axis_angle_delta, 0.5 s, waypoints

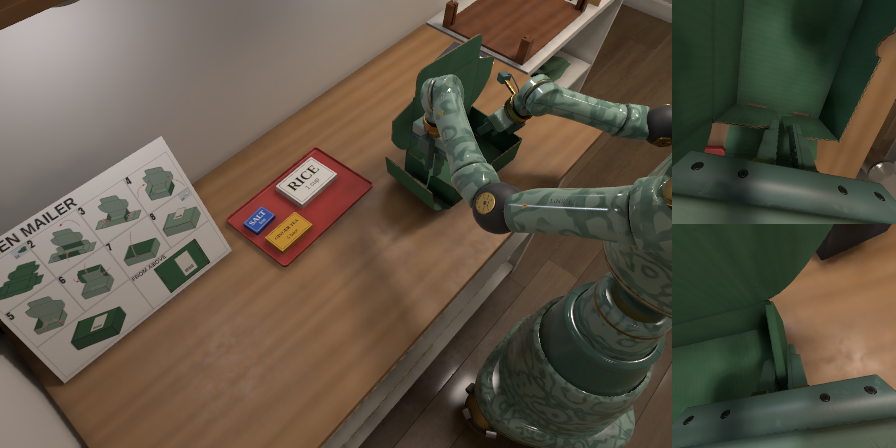R 531 -103 37, 52 -3 -86, -7 -100 0, 9. L 521 135 77, -8 1 -100, -99 7 8, 16. Base. Camera 99 878 989, 42 -41 -81, -71 -71 0

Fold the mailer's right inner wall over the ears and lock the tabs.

right position: 0.0 0.1 -0.6; rotation: 0.95 -0.04 0.30 0.4; gripper: 0.8
left position: 0.0 0.0 -0.2; rotation: -0.34 0.82 0.46 0.3; gripper: 1.6
base: 0.0 0.0 0.0
